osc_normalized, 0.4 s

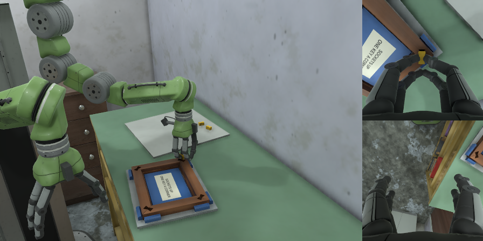R 631 -65 205, 0 0 -100, 0 100 0, 126, tips 18 -74 147, 18 74 147, -18 74 147, -18 -74 147. L 476 426 57, 0 0 -100, -30 95 0, 2, tips 18 7 146, 18 -11 146, -18 -4 146, -18 6 146. Base. Camera 1204 -241 653, -68 61 -42, 69 73 -5

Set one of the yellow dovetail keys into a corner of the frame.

[0.002, 0.001, -0.001, 0.000, 0.000, 0.000, -1.00, 0.000, 0.000, 0.000, 0.000, 0.000, 0.000, 0.000, 0.000, 0.000, 0.000, 0.000, 0.000, -0.003, 0.001, -0.034, 0.000, 0.000, 0.000, 1.00, 0.000, 0.000, 0.000, 0.000, 0.000, 0.000, 0.000, 0.000, 0.000, 0.000, 0.000, 0.000, 0.000, 0.000, 0.000]
